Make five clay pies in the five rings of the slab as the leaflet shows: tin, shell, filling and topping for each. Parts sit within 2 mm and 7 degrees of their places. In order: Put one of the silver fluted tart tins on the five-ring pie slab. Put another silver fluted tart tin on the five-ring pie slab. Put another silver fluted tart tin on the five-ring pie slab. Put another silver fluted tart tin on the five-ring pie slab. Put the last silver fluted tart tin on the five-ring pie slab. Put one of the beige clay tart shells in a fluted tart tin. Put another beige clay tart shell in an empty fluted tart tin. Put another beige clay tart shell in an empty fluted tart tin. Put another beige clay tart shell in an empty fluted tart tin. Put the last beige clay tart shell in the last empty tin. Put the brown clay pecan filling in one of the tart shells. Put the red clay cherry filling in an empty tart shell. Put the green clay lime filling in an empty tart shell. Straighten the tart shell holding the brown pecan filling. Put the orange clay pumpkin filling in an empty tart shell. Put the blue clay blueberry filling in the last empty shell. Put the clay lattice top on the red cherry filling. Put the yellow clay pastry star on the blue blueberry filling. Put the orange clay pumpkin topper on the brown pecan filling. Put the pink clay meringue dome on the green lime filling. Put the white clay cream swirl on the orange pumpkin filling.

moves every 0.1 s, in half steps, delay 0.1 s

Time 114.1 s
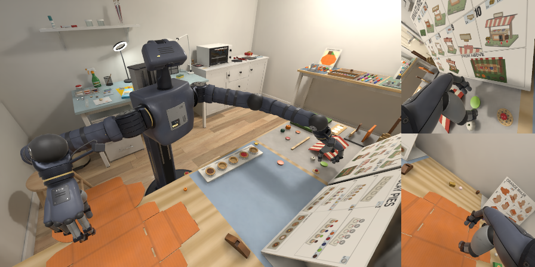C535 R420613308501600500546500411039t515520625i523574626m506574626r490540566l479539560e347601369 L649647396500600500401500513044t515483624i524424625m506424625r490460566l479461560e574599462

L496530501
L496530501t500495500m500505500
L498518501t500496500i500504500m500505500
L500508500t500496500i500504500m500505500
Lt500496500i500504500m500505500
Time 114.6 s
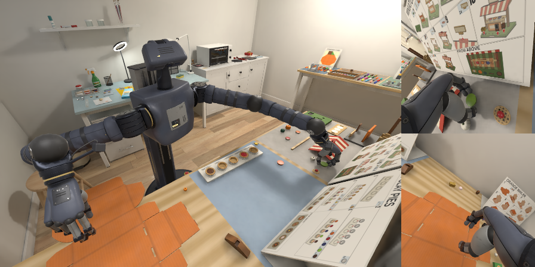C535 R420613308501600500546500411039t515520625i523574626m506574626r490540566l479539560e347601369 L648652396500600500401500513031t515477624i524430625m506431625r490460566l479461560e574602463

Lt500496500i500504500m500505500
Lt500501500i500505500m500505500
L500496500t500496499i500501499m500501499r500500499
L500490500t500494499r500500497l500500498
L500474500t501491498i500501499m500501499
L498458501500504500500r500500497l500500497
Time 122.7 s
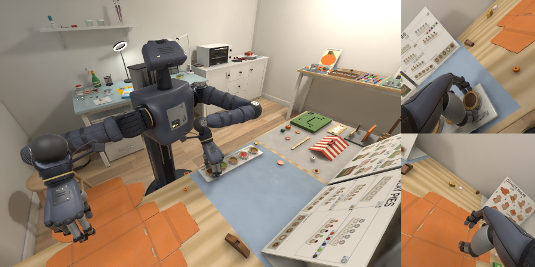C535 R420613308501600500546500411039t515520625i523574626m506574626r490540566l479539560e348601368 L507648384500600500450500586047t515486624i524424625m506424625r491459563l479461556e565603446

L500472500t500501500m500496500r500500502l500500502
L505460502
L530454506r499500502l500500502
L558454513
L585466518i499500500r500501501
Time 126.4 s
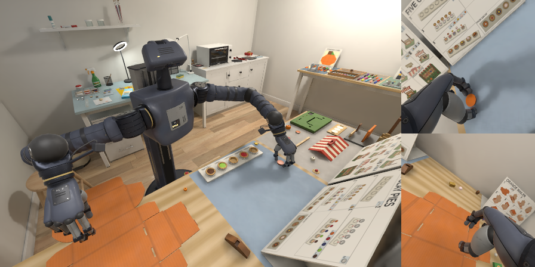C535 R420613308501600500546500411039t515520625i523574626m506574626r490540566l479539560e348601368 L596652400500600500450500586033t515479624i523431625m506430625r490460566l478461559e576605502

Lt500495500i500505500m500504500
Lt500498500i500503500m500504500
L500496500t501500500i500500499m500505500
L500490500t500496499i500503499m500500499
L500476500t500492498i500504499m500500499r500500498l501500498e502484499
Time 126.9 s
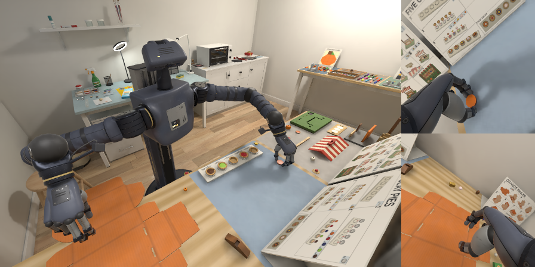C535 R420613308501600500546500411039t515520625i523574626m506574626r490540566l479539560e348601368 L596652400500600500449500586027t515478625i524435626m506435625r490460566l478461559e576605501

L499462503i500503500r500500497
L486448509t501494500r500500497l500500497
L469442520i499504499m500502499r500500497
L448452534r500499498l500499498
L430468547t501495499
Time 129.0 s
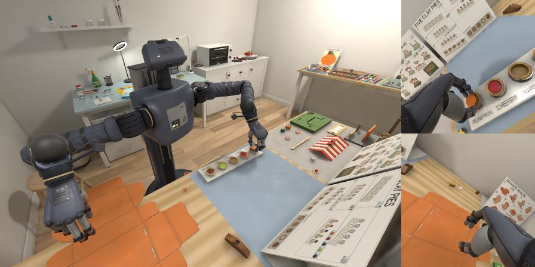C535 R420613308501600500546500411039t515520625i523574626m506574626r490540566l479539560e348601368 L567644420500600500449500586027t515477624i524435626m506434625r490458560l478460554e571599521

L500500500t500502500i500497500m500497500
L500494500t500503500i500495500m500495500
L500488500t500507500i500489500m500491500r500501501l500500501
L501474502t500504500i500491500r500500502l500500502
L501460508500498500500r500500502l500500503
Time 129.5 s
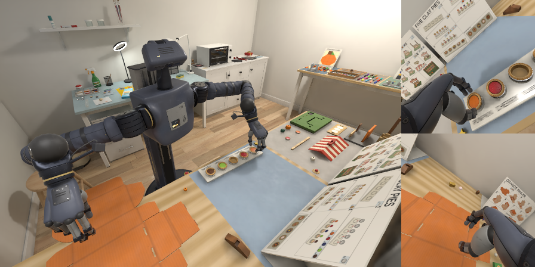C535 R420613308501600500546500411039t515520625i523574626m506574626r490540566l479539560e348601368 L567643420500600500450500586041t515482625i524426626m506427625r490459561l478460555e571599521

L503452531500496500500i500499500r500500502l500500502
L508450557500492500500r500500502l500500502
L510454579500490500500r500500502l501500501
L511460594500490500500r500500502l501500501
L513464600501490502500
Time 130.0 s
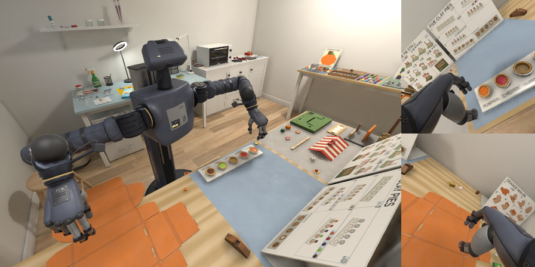C535 R420613308501600500546500411039t515520625i523574626m506574626r490540566l479539560e348601368 L569631433501600500444501583044t514483624i524424626m506424625r490459564l478460558e566594531

L514464601501490502500r500501501l500501501
L514464601500490500500r500501501
L512464602502490499500
L512464602502488499500l501500501e412500562
L514466601501488502500e411508554
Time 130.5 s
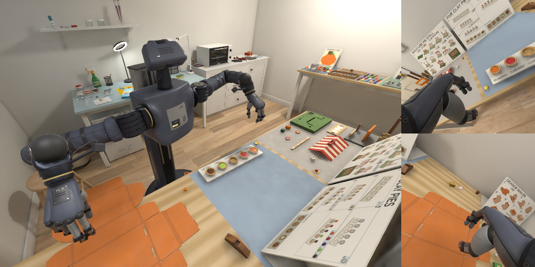C535 R420613308501600500546500411039t515520625i523574626m506574626r490540566l479539560e348601368 L573621460501600500437501577044t514483624i524424626m506424625r490460566l478461559e545591555

L513466600501490502500
L514466601500490500500
L514464601500490500500
L513464600501490502500
L512468591503490501500e452514513
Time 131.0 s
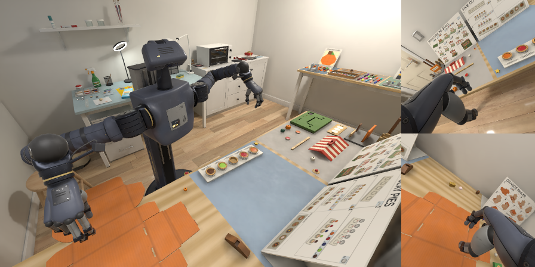C535 R420613308501600500546500411039t515520625i523574626m506574626r490540566l479539560e348601368 L577612487500600499429501571044t514483624i524424626m506424625r490460566l479461560e522593567

L513472581502490499500
L509478565500492500500
L506484551
L505490532502496499500
L504496516
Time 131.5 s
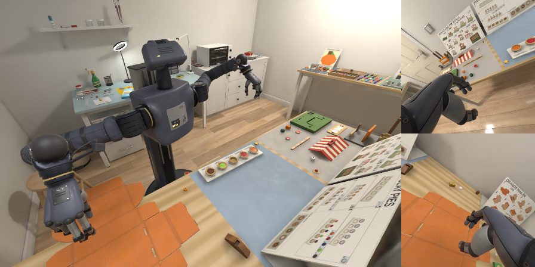C535 R420613308501600500546500411039t515520625i523574626m506574626r490540566l479539560e348601369 L580606505500600499425501566044t514483624i524424626m506424625r490460566l479461560e512595570

L502500506
hold
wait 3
B500500499
B499500495
B498500489
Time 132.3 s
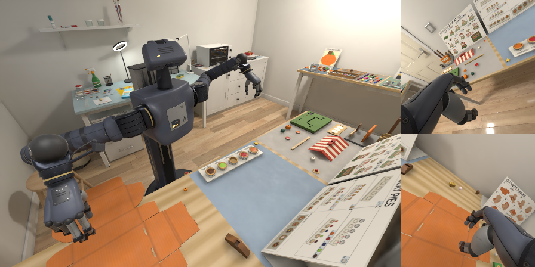C535 R419613308501600500546500411039t515520625i523574626m506574626r490540566l479539560e348601369 L580606506501600500424500565044t514483624i524424626m506424625r490460566l479461560e511595570

B497500483
B496500477
R498500501 B495500472
B494500467
L500500500 B494500462
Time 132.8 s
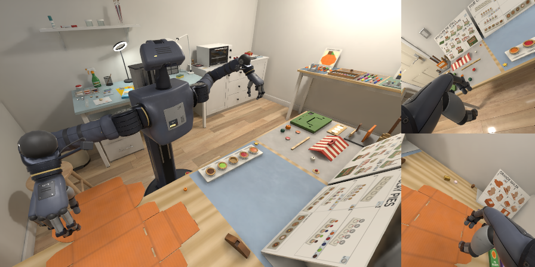C535 R406613312501600500539500408039t515520625i523574626m506574626r490540566l479539560e340601377 L582606497501600500430500571044t514483624i524424626m506424625r490460566l479461560e517595566

B493500456
L501500497 B491500451
R498500501 B490500447
L498500501 B490501443
B490501438
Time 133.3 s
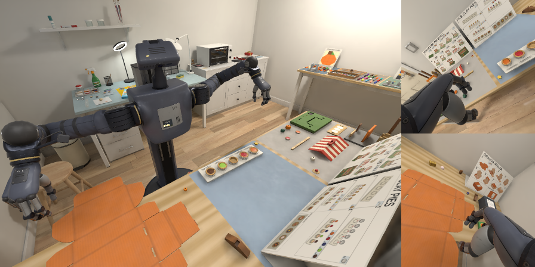C535 R378613325501600500522500402039t515520625i523574626m506574626r490540566l479539560e326601398 L584606476501600500443500582044t514483624i524424626m506424625r490460566l479461560e531595556

B489501434
R500500500 B488501431
B487501428
L500500500 B486501424
B486501421
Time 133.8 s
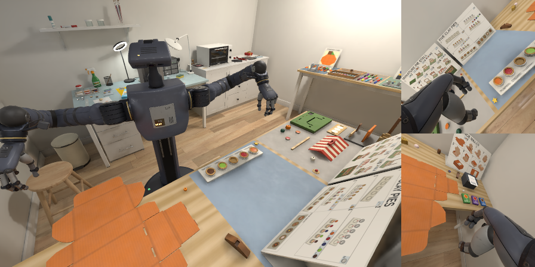C535 R343613351501600500497500400039t515520625i523574626m506574626r490540566l479539560e311601434 L580606445501600500466500594044t514483624i524424626m506424625r490460566l479461560e549595536

B486501419
R500500500 B486501418
L500498500501502502500 B485501416
B485501414
L500500500500500500500 B484501412
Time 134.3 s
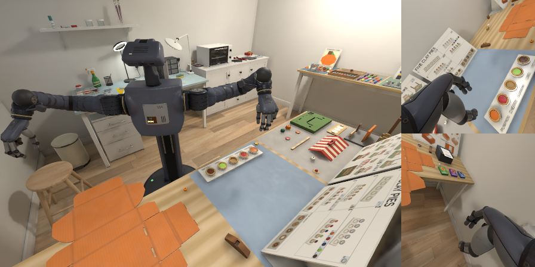C535 R310613392501600500467500406039t515520625i523574626m506574626r490540566l479539560e305601481 L565605410500600500496500600044t514483624i524424626m506424625r490460566l479461560e563595508

B484501412
B485501412
B485501412
R500500500 B485502412
B485502412
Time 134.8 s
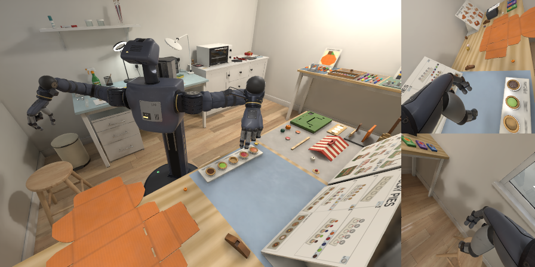C535 R291613446501600500438500421039t515520625i523574626m506574626r490540566l479539560e315601531 L538606381500600500528500596044t514483624i524424626m506424625r490460566l479461560e567595474

B485502414
B485501417
B485501420
B486501421
B487501423
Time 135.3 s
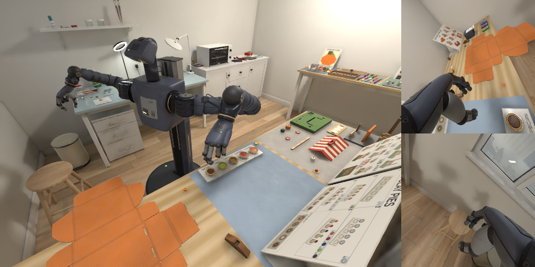C535 R290613500500600499417500444039t515520625i523574626m506574626r490540566l479539560e339601575 L505606362500600500556500583044t514483624i524424626m506424625r490460566l479461560e561595441

B487501426
L500500500 B487501429
B488501433
B489501437
R499500498 B490501442
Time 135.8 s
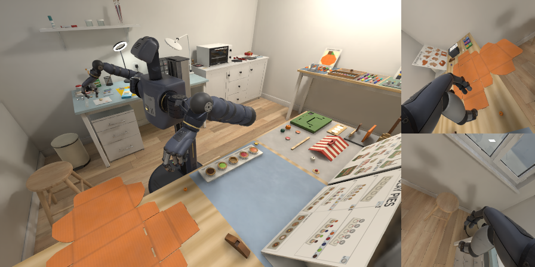C535 R302613545500600499405500468039t515520625i523574626m506574626r490540566l479539560e370601604 L473606355500600500576500565044t514483624i524424626m506424625r490460566l479461560e548595416

B491501446
R499500498 L502500499 B492501450
B492501455
B493501460
B494501466
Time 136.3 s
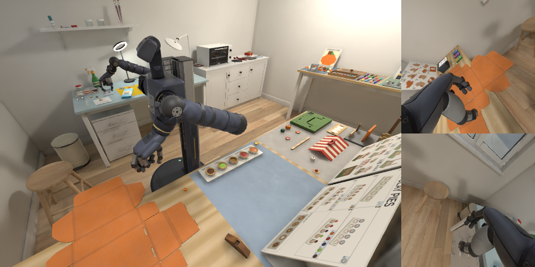C535 R318613573500600499401500486039t515520625i523574626m506574626r490540566l479539560e397601620 L450606355500600500587500549044t514483624i524424626m506424625r490460566l479461560e534595400

R499500498502500499500 B495501471
B496501476
R499498498 L502500499 B497501481
B498501487
R499500498 B499501493
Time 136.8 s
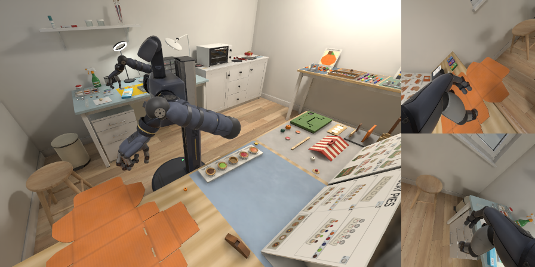C535 R327613586500600500400500496039t515520625i523574626m506574626r490540566l479539560e411601626 L439606357500600500591500541044t514483624i524424626m506424625r490460566l479461560e526595393

B499501497
B497501499
B493501500
L503500501 B488501501
B484501503
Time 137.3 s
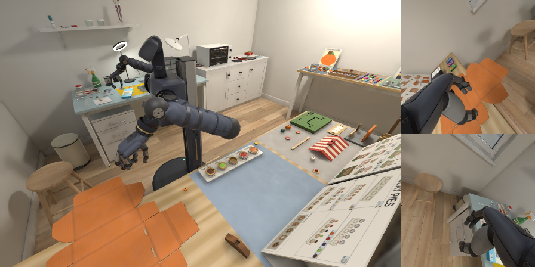C535 R330613588500600500400500497039t515520625i523574626m506574626r490540566l479539560e415601627 L439606358500600500592500540044t514483624i524424626m506424625r490460566l479461560e526595393

B480501504
B476500505
B472500506
B468500506
B464500506
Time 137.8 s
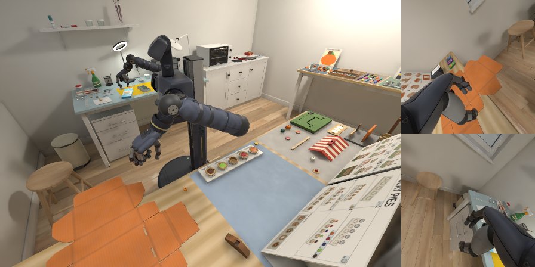C535 R342613593500600500400500497039t515520625i523574626m506574626r490540566l479539560e426601632 L450606363500600500592500539044t514483624i524424626m506424625r490460566l479461560e536595397

B460500506
B457500506
B453499506
B450499506
B447499505
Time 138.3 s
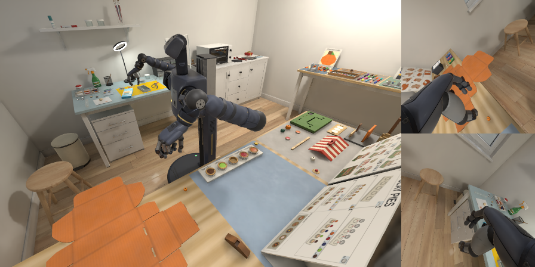C535 R362613602500600500400500497039t515520625i523574626m506574626r490540566l479539560e445601640 L472606372500600500592500540044t514483624i524424626m506424625r490460566l479461560e556595406

B444499503
B441499503
B438499502
B436499502
B434499501
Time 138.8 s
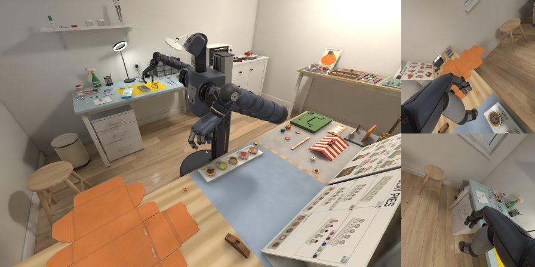C535 R390613614500600500400500496039t515520625i523574626m506574626r490540566l479539560e472601652 L501606384500600500591500541044t514483624i524424626m506424625r490460566l479461560e585595419

B432499501
B429499500
B427499499
B426499498
B426499499
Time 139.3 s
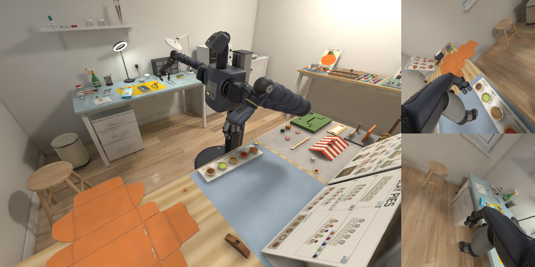C535 R424613628500600500400500496039t515520625i523574626m506574626r490540566l479539560e505601667 L536606400500600500591500541044t514483624i524424626m506424625r490460566l479461560e619595434

B425499499
B423500498
B422500498
B422500499
B423500501
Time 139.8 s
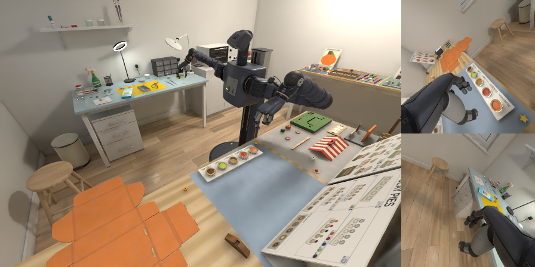C535 R461613646500600500400500496039t515520625i523574626m506574626r490540566l479539560e542601684 L573606417500600500591500541044t514483624i524424626m506424625r490460566l479461560e656595451

B423500500
B423500501
B423500501
B424500501
B426500500
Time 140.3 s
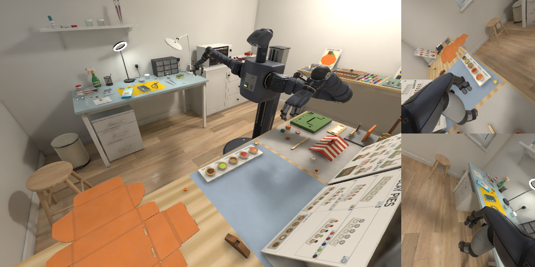C535 R502613664500600500400500495039t515520625i523574626m506574626r490540566l479539560e586601704 L615606435500600500591500541044t514483624i524424626m506424625r490460566l479461560e701595472

B427500500
B428500500
B430500501
B432500501
B434500501
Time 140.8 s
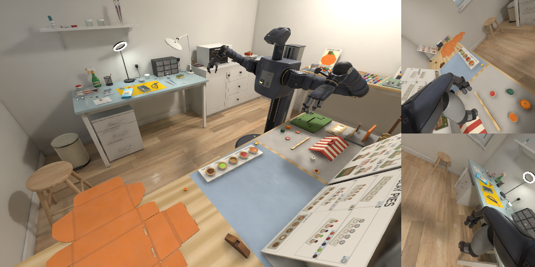C535 R533613678500600500400500495039t515520625i523574626m506574626r490540566l479539560e614601717 L646606449500600500591500541044t514483624i524424626m506424625r490460566l479461560e729595484

B436500500
B439500500
B441500500
B444500501
B447500501
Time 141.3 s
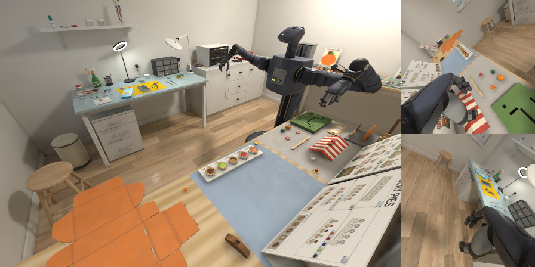C535 R563613692500600500400500495039t515520625i523574626m506574626r490540566l479539560e645601731 L676606463500600500591500541044t514483624i524424626m506424625r490460566l479461560e760595499

B451500500
B454500500
B458500500
B461500500
B465500500
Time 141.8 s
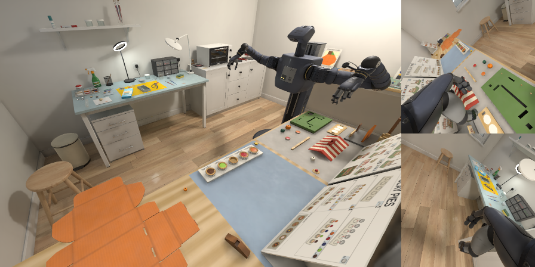C535 R587613703500600500400500495039t515520625i523574626m506574626r490540566l479539560e671601743 L701606474500600500591500542044t514483624i524424626m506424625r490460566l479461560e787595511

B468500500
B472500501
B477500501
B481500500
B485500500
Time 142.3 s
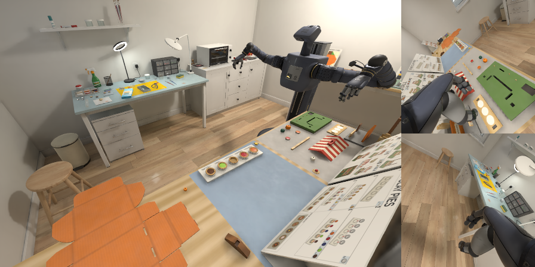C535 R599613708500600500400500495039t515520625i523574626m506574626r490540566l479539560e682601748 L713606480500600500591500542044t514483624i524424626m506424625r490460566l479461560e798595516

B489500500
B493500500
hold
hold
hold
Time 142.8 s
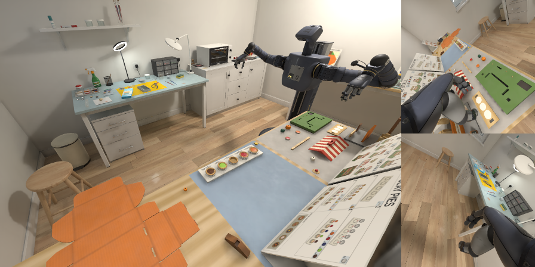C535 R603613710500600500400500495039t515520625i523574626m506574626r490540566l479539560e687601751 L717606482500600500591500542044t514483624i524424626m506424625r490460566l479461560e803595519

L503500497
L509498490
L517494481499500498500
L525492470
L537490455
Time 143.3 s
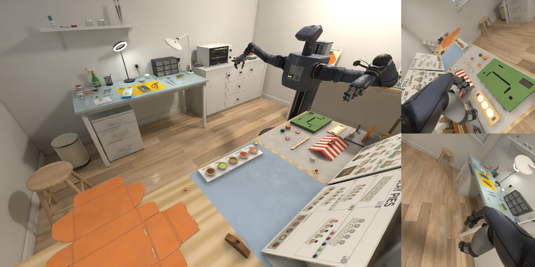C535 R603613710500600500400500495039t515520625i523574626m506574626r490540566l479539560e687601751 L719605479501600500591500541044t514483624i524424626m506424625r490460566l479461560e803595519

L546486440498498501500
L556482431
L562478424e491498486
L565476421497500499500e486498480
L565476421e481492473
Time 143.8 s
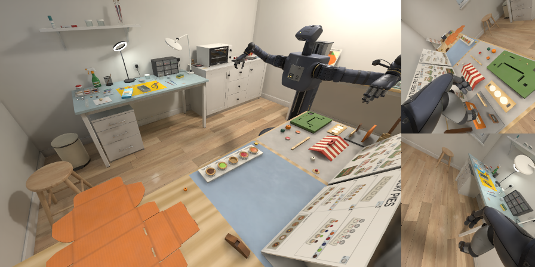C535 R603613710500600500400500495039t515520625i523574626m506574626r490540566l479539560e687601751 L732600461500600499591500542044t515483624i524424626m506424625r490460566l479461560e802594517

L565478421499498496500
L565478421
L564480419497498499500
L564484419
L563494417497498499500
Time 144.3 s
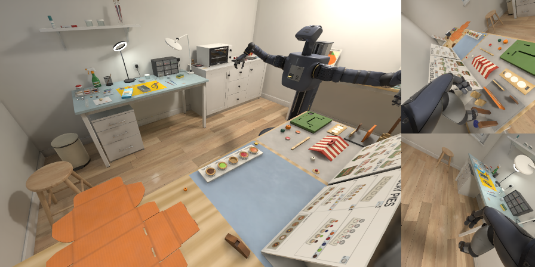C535 R603613710500600500400500495039t515520625i523574626m506574626r490540566l479539560e687601751 L750595439501600498590500543044t515483624i524424626m506424625r490460566l479461560e795591510

L560508419
L552536426499498496500
L541562436499496496500
L527582452497496497500
L515594467
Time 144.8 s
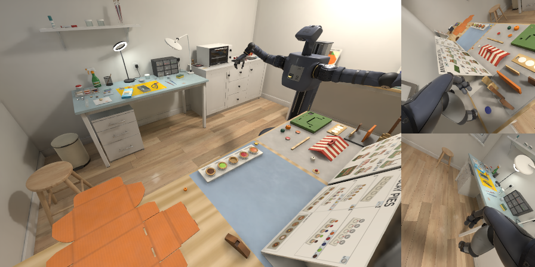C535 R603613710500600500400500495039t515520625i523574626m506574626r490540566l479539560e687601751 L763603420502600498589500545044t515483624i524424626m506424625r490460566l479461560e784588500

L507602478497498499500
L501602485
L499594492498498501500
L501584496
L501566497500498500500
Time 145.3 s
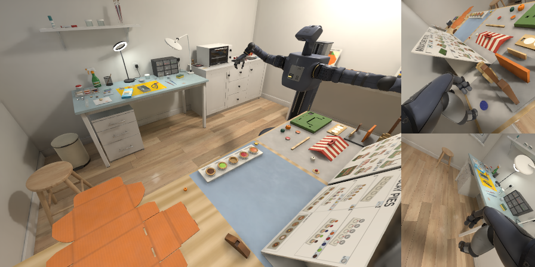C535 R603613710500600500400500495039t515520625i523574626m506574626r490540566l479539560e687601751 L764630415502600497589500546044t515483624i524424626m506424625r490460566l479461560e787593502

L499550498
L498534501
L500520500
L500508500
L500502500
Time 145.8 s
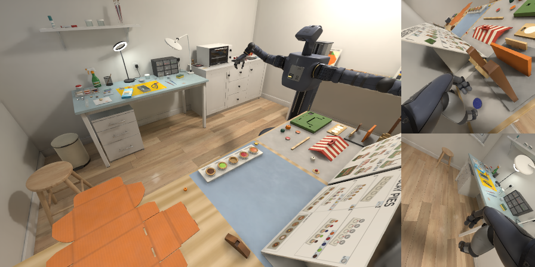C535 R603613710500600500400500495039t515520625i523574626m506574626r490540566l479539560e687601751 L764640415502600497588499547044t515483624i524424626m506424625r490460566l479461560e788596503

hold
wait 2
L501518496
L502534489
L502536489
L499528492
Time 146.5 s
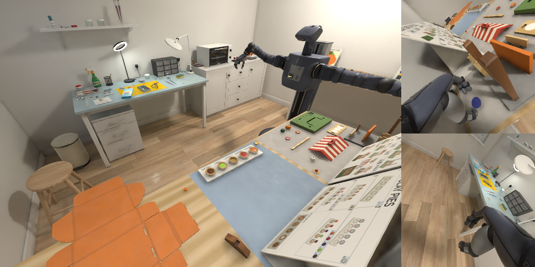C535 R603613710500600500400500495039t515520625i523574626m506574626r490540566l479539560e687601751 L764644414502600497588499547044t515483624i524424626m506424625r490460566l479461560e787597502

L499516498
L500504500
hold
hold
L500516500t500495500i500506500m500504500
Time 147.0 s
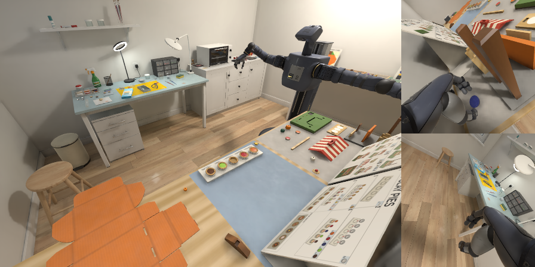C535 R603613710500600500400500495039t515520625i523574626m506574626r490540566l479539560e687601751 L764648413502600497588499547044t515483624i524424626m506424625r490460566l479461560e786598501

L500528500m500505500
L500526500t500495500i500507500m500505500
L500516500t500495500i500507500m500505500
Lt500496500i500507500m500505500
Lt500495500i500507500m500505500
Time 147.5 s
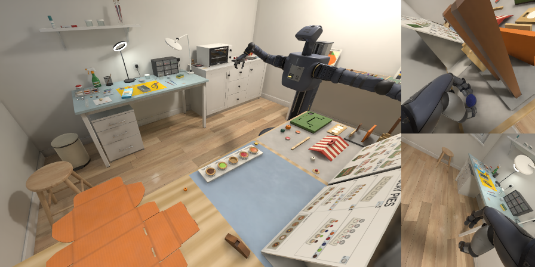C535 R603613710500600500400500495039t515520625i523574626m506574626r490540566l479539560e687601751 L764652413502600497588500547030t515476625i524432626m506431625r490460566l479461560e786599501

Lt501500500i500503499m500505500
Lt500498500i499504499m500501500
L502498499t501493498i499505498m500501499r500500499l500500499
L502490499i499505499r500500497l500500497
L500474500i499504499
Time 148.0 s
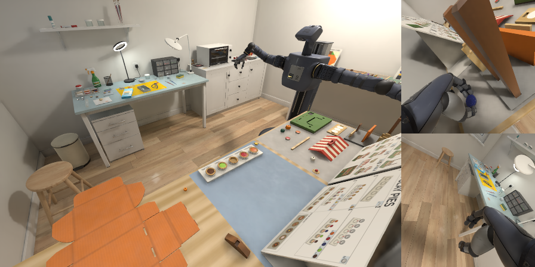C535 R603613710500600500400500495039t515520625i523574626m506574626r490540566l479539560e687601751 L764652413502600497588500547026t515476625i524436626m506434625r490460565l479461559e786599501

L501458502t500494499r500500497l501500497
L499438504r500499498
L499422504r500499498l500499498
L498408507
L498398511
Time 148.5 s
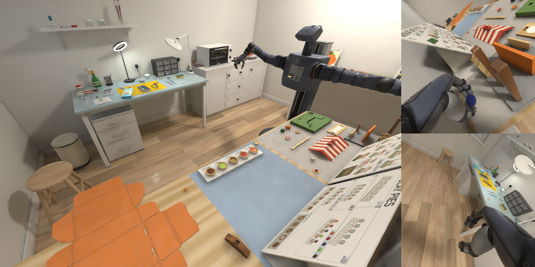C535 R603613710500600500400500495039t515520625i523574626m506574626r490540566l479539560e687601751 L764637413502600496588500547026t514475624i524435626m506434625r490459561l479460555e787596501

L494396517500500500500
L487398522m500502499
L478402532r500500499
L466410542500502500500
L452428556m500502500
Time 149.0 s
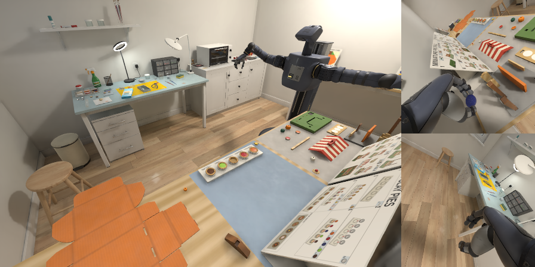C535 R603613710500600500400500495039t515520625i523574626m506574626r490540566l479539560e687601751 L760610420502600496588500547026t514475624i524436626m506434625r490459560l478460555e787590502

L439446565
L429466569
L422482571503502501500e520512518
L419498570
L418508568503502503500
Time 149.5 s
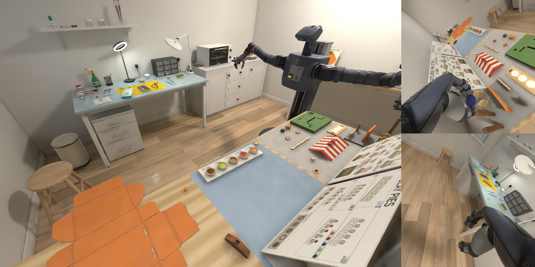C535 R603613710500600500400500495039t515520625i523574626m506574626r490540566l479539560e687601751 L743599438503600496589500546026t514475624i524436626m506434625r490459560l478460555e794591508

L416516567
L415520565503502503500
L416524563
L416528561503502503500
L416530561
